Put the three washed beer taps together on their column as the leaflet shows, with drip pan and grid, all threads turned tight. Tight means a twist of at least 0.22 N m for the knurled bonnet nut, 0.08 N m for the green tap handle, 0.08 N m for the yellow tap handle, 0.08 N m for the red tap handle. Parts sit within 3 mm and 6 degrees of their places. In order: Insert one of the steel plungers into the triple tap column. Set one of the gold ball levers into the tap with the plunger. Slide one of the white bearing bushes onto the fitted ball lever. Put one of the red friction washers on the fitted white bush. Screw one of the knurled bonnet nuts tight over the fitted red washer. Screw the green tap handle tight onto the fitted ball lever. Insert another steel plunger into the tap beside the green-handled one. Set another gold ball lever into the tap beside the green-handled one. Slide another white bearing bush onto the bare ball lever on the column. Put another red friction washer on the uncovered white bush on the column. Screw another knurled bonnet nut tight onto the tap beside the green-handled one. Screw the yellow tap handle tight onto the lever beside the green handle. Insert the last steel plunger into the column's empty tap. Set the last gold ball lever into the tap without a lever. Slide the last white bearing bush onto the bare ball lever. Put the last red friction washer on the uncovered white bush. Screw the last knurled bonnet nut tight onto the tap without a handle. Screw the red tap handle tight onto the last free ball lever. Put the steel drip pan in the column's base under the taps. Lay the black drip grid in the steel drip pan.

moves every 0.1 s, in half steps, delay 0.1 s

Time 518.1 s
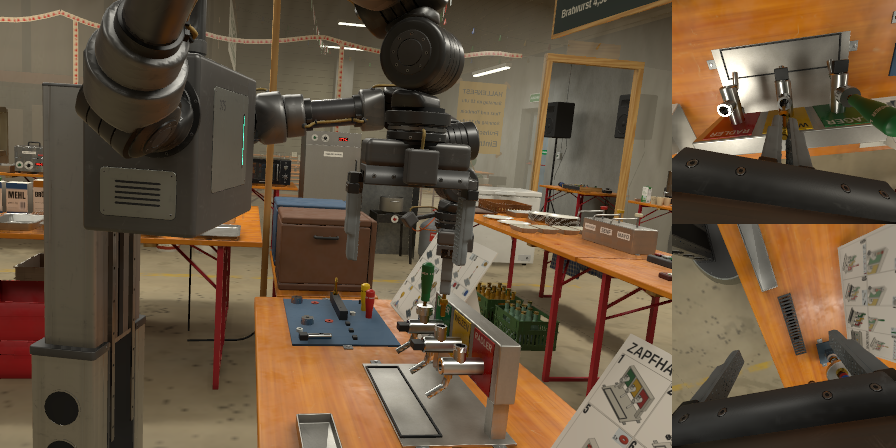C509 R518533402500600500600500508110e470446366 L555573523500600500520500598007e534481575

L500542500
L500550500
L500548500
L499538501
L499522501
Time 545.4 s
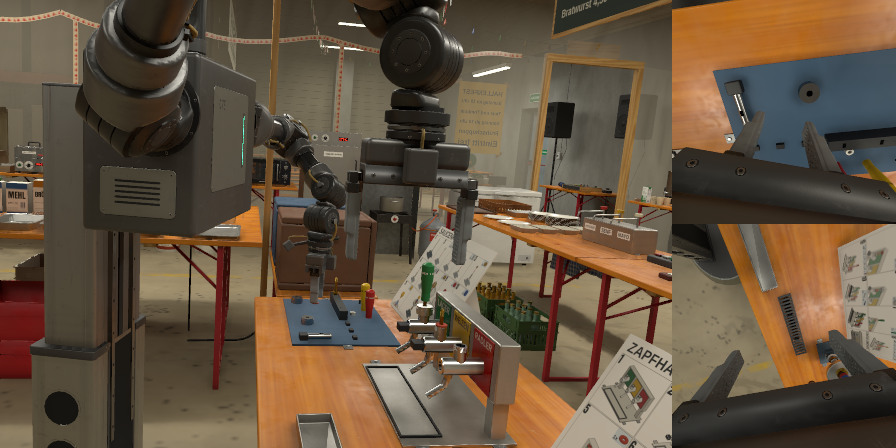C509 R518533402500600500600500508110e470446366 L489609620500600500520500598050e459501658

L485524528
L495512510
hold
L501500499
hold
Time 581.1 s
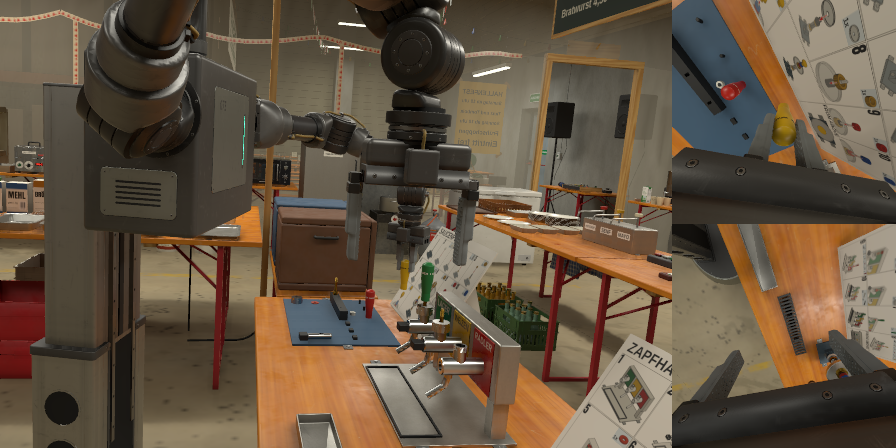C509 R518533402500600500600500508110e470446366 L552588635500600500588500452025e496496642

L529454367500438500500e554458452
L527454365500438500500e557458444
L527456365499438501500e560452433
L527454365497438500500e559452426
L524456365499438501500e557456420
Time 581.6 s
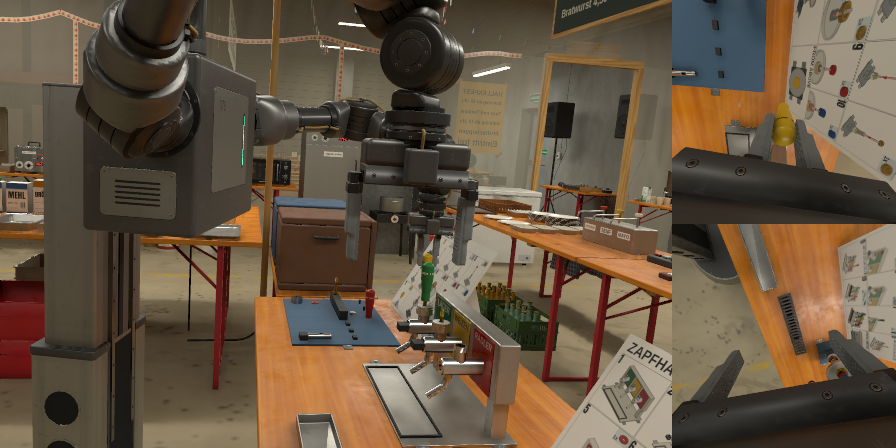C509 R518533402500600500600500508110e470446366 L560576600500600501600500506025e511486628

L524456365500438500500e555464413
L520456363500438500500e551462406
L506464363500438500500e541464409
L492470365499438499500e534468411
L478476365499438499500e530478415
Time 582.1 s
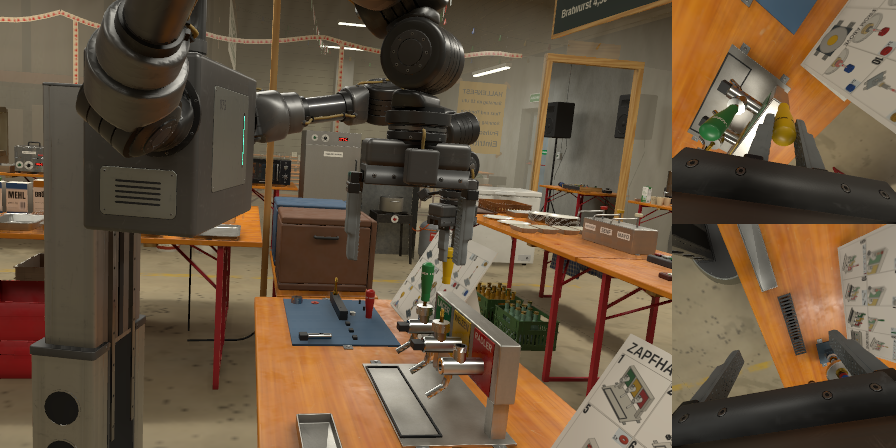C509 R518533402500600500600500508110e470446366 L565565565500600501582500558025e524475605

L466480364497438500500e526476410
L462486369499440501500e523484407
L463492378499444501500e519494411
L473504407500458500500
L482516437500472500500
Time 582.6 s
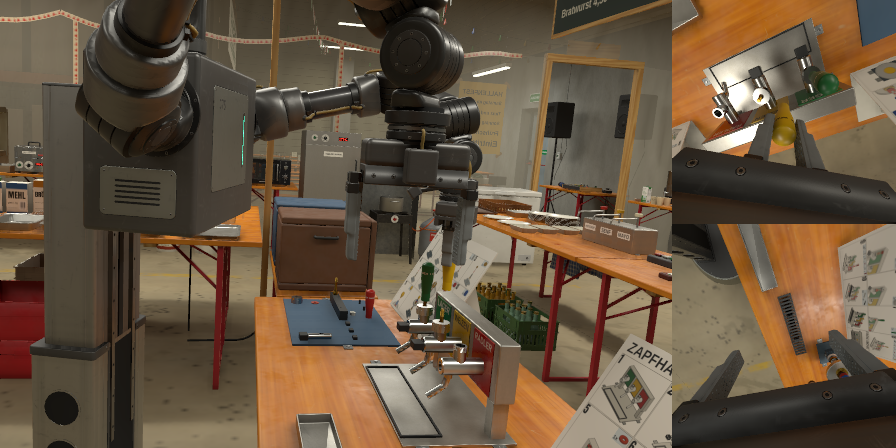C509 R518533402500600500600500508110e470446366 L557561531500600500541500591025e531471582

L492520471499486501500
L497520494497494500500
L500510503
L500504503
hold
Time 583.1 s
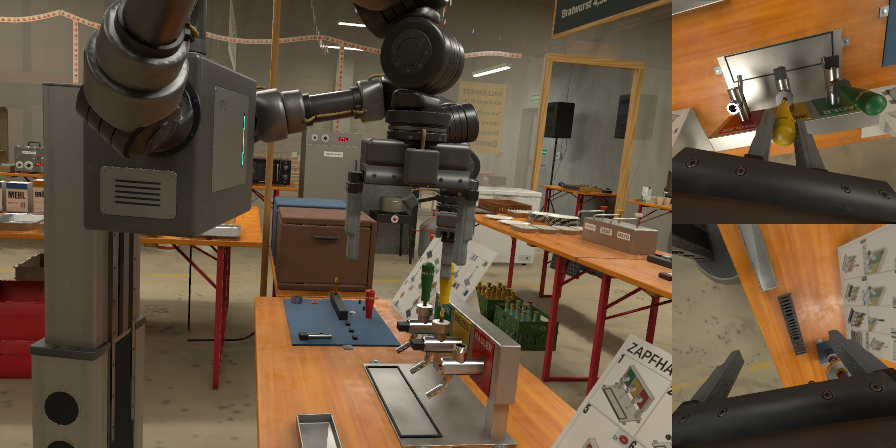C509 R518533402500600500600500508110e470446366 L555565523500600500528500596025e533474575

hold
hold
hold
L497500503
hold
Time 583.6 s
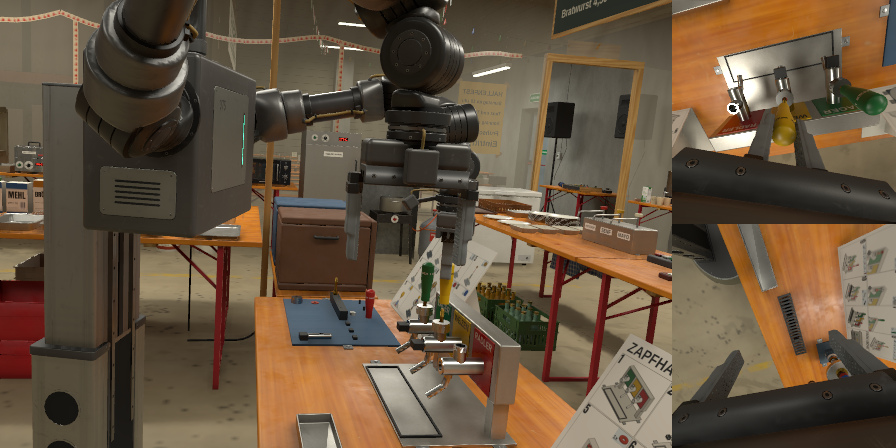C509 R518533402500600500600500508110e470446366 L555565523500600500528500596025e533474575

hold
hold
L500502500
L501508501
L501514501
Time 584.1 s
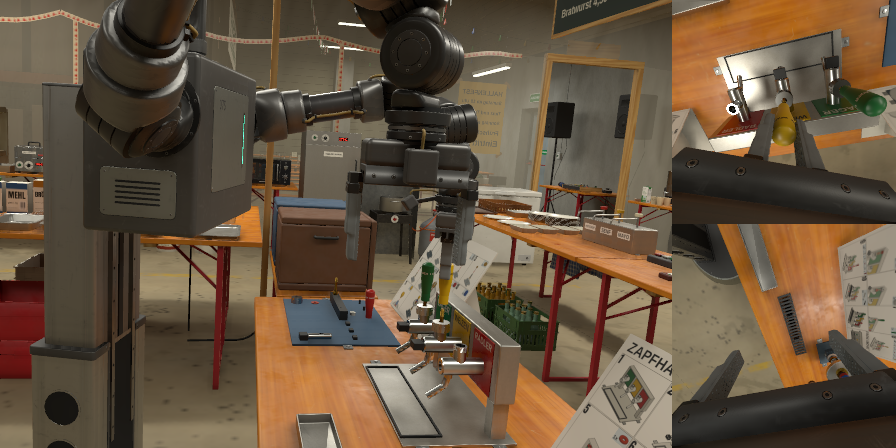C509 R518533402500600500600500508110e470446366 L555565523500600500528500596025e533475576

L500518500
L500516500
L500510500
L500504500
hold
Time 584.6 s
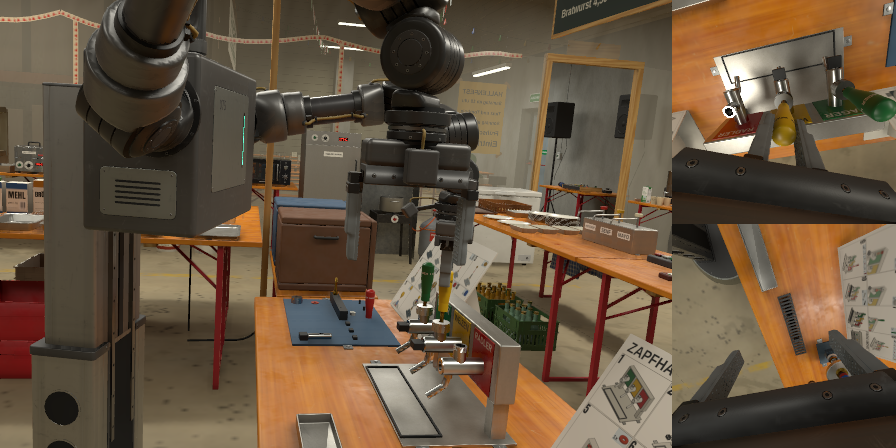C509 R518533402500600500600500508110e470446366 L555569523500600500528500596025e533477575

hold
L500504500
L500508500
L500510500
L500510500500508500500
L500506500500550500500
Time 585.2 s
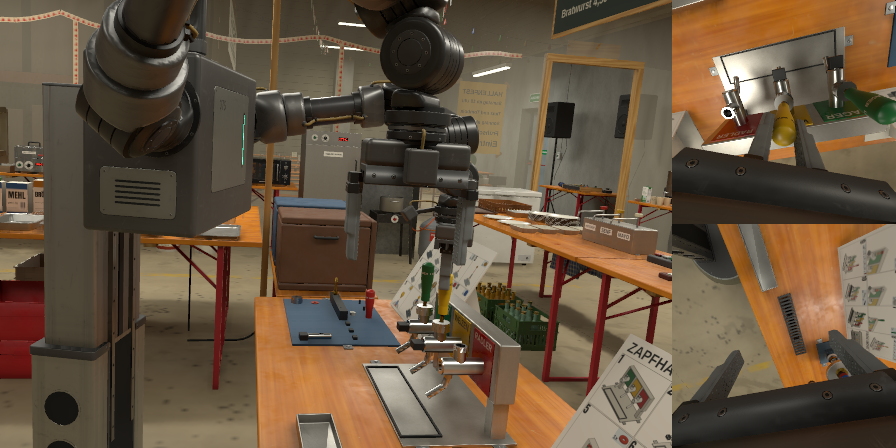C509 R518533402500600500600500508110e470446366 L555571523500600500529500596025e534478575

L500502500500596500500e497482491
L500502500500620500500
L500502500500622500500e495472488
L500502500500624500500
L500502500500624500500
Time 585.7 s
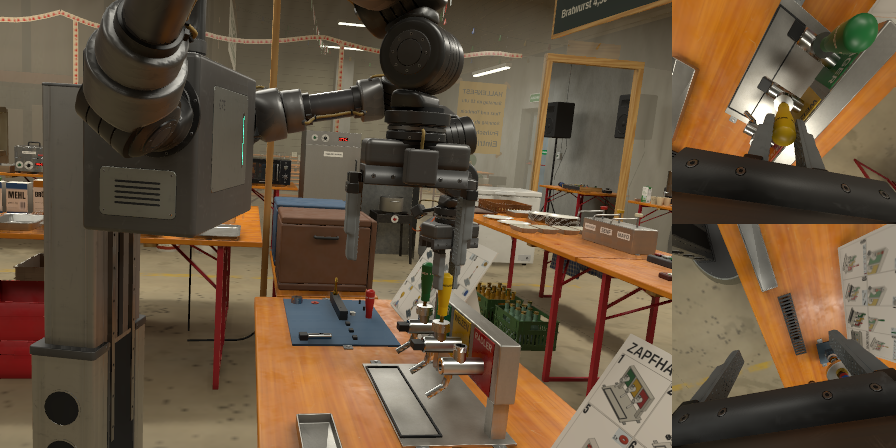C509 R518533402500600500600500508110e470446366 L555571523500600500592500538025e533474573

L500502500500626500500e495476486
L500502500500626500500
L499502499500624500500e497490491
L499502499500624500500
L500502500501624501500e501504501
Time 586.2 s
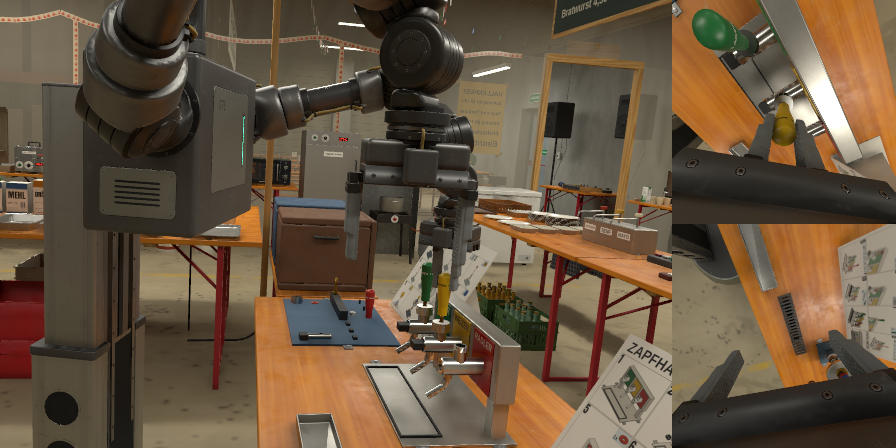C509 R518533402500600500600500508110e470446366 L555571523501600500575500434025e532469570

L499502501501624501500
L499502501500624500500e501504501
L499502501500626500500
L499502501501624501500e501506501
L499502501501624501500
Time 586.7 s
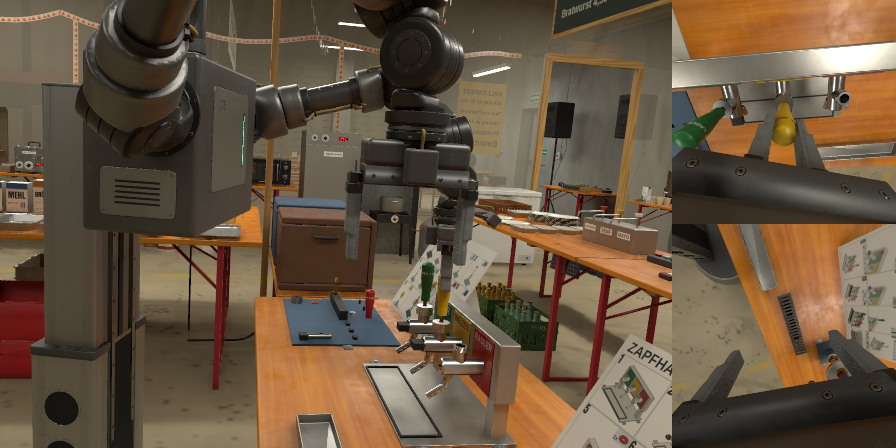C509 R518533402500600500600500508110e470446366 L555571523501600500473500404025e532468570

L500502503501624501500e501506501
L500502503501626501500e503508503
L500502503501624501500
L500502503500626500500e501502499
L500502503500624500500
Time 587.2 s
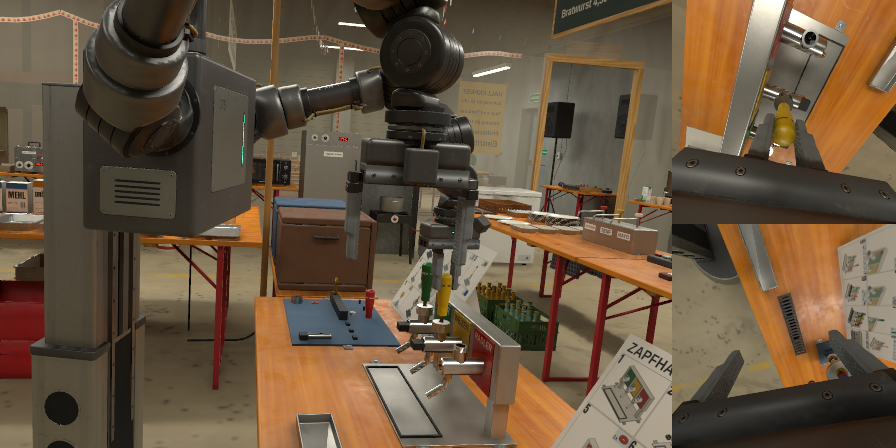C509 R518533402500600500600500508110e470446366 L555571523500600500402500483025e532468570

L501502501500616500500e500502497
L501502501503574500500
L500502500501530499510
hold
L501502501
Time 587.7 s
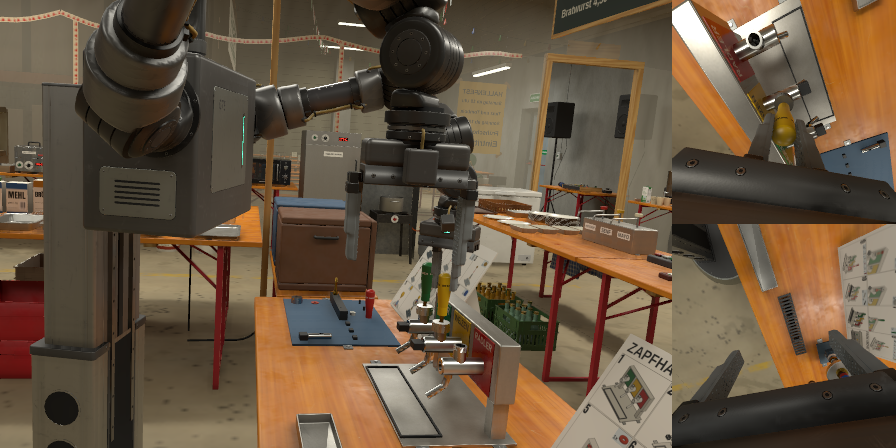C509 R518533402500600500600500508110e470446366 L555571523500600500412500548025e532468570

L501502501500498500500
L500500500500490500500
L500500500500450500500
L500500500500406500500
L500500500500382500500
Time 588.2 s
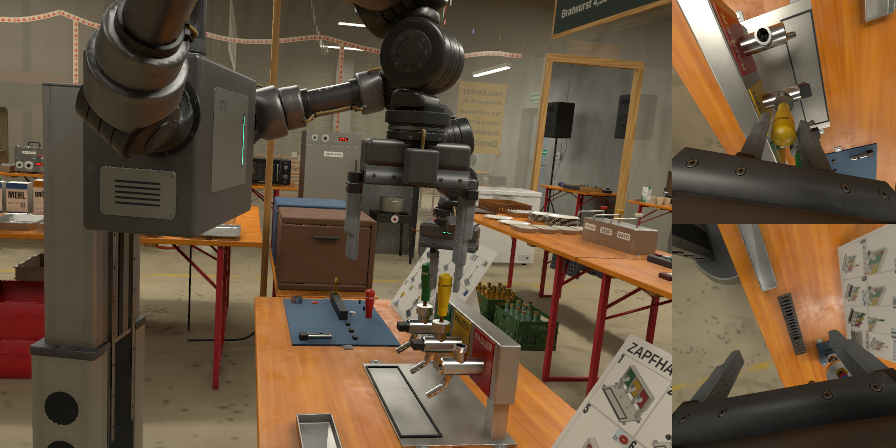C509 R518533402500600500600500508110e470446366 L555572523500600500404500526035e532469570

L500500500500378500500
L500500500500376500500
L500500500500378500500
L500500500500378500500
L500500500500378500500e503518509
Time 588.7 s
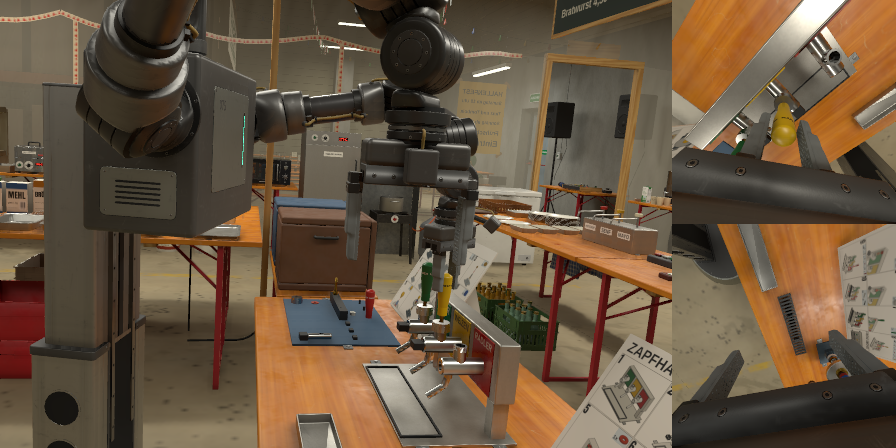C509 R518533402500600500600500508110e470446366 L555572523500600500432500426035e533476574

L499500501500378500500e501508501
L499500501500378500500e500498497
L499500501500378500500
L500500500500378500500e500500497
L500500500500376500500
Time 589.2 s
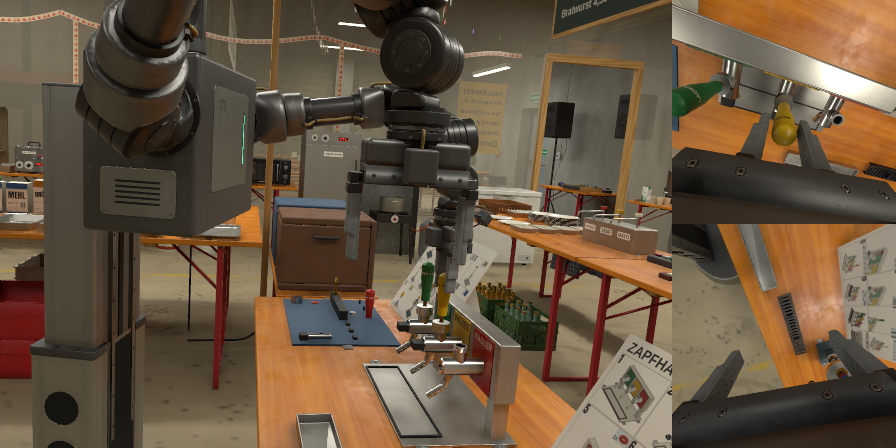C509 R518533402500600500600500508110e470446366 L555572523500600500534500406035e534479575

L500498500500376500500e499492496
L499500501500376500500
L500500500500378500500e500496494
L500500500500376500500e500498497
L501498499500376500500e500500497
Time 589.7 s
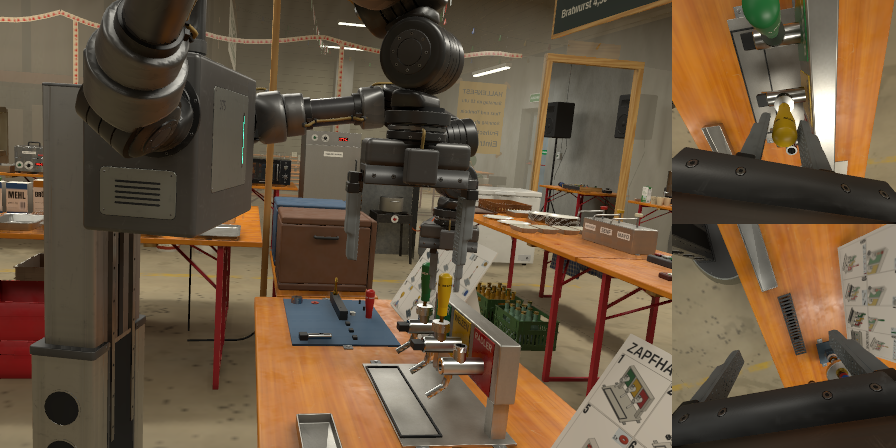C509 R518533402500600500600500508110e470446366 L555572523500600500599500488035e534479575

L499500501500378500500e500500500
L499500501500378500500
L500500500500378500500e500498500
L500502500499386501500e500500497
L500500500500428500500
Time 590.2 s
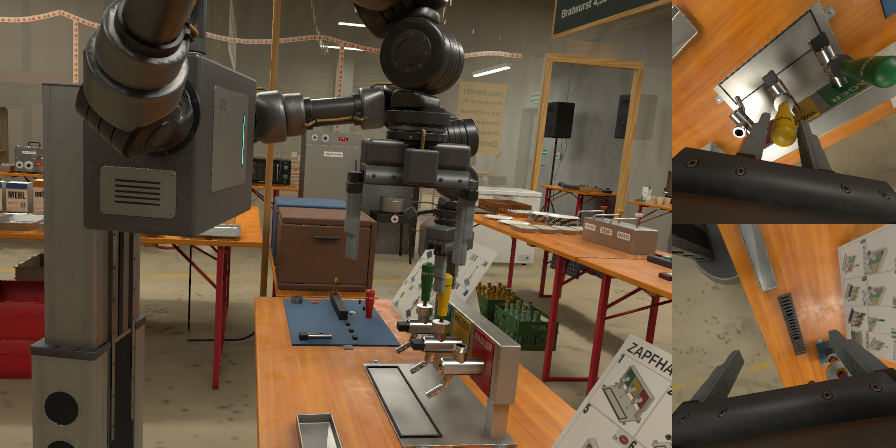C509 R518533402500600500600500508110e470446366 L555572523500600500556500583035e534480575

L500500500500470500492
hold
hold
L499498501500502500492
hold
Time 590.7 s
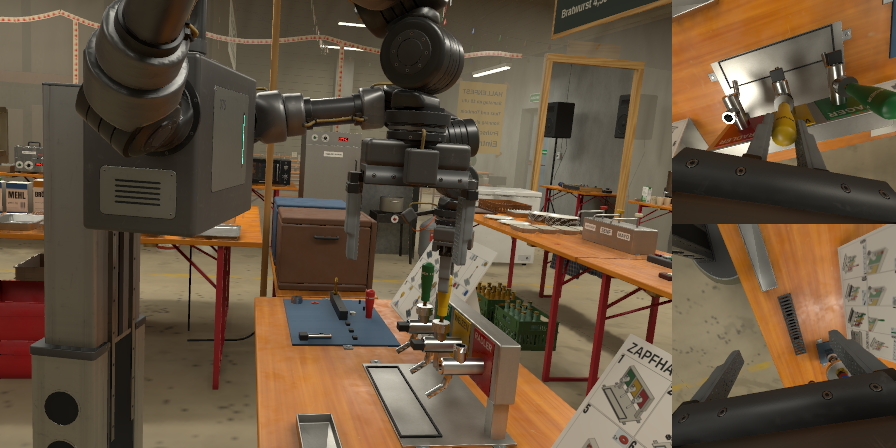C509 R518533402500600500600500508110e470446366 L555572523500600500536500593026e534480575

hold
L500498500500508500500
L500500500500550500492
L500500500500594500500
L500500500500620500500e496474490
